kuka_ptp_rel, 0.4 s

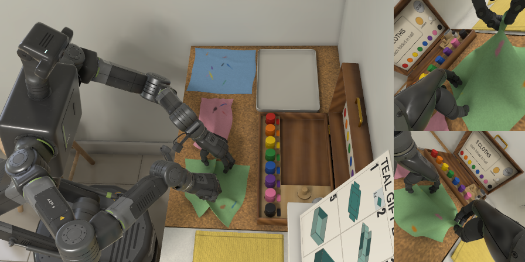R joints 111 51 -103 109 -111 55 -135, 551 -171 92, 1 0 -100, 93 38 1, 0, tips 16 40 122, 24 55 124, 6 55 124, -10 43 56, -22 42 51. L joints 62 14 -54 97 27 -86 41, 565 0 15, 1 -1 -100, -96 29 -1, 54, tips 15 -12 124, 24 -81 126, 7 -82 125, -10 -40 66, -21 -40 59. Torso joints 173. Base. Camera 713 -1015 1433, -12 63 -77, 99 10 -8

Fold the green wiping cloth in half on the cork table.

R: PTP_REL {A1 0.04, A2 0.02, A3 0.03, A4 0.08, A5 0.01, A6 0.07, A7 0.04}
L: PTP_REL {A1 0.03, A2 0.14, A3 0.11, A4 0.27, A5 0.12, A6 -0.20, A7 -0.01}
L: GRIP(45.3)
L: SET_thumb({thumb_x -0.4, thumb_y -5.0, thumb_z 0.7})
L: SET_index({index_x 0.0, index_y 5.2, index_z 0.7})
L: SET_middle({middle_x 0.0, middle_y 5.2, middle_z -0.1})
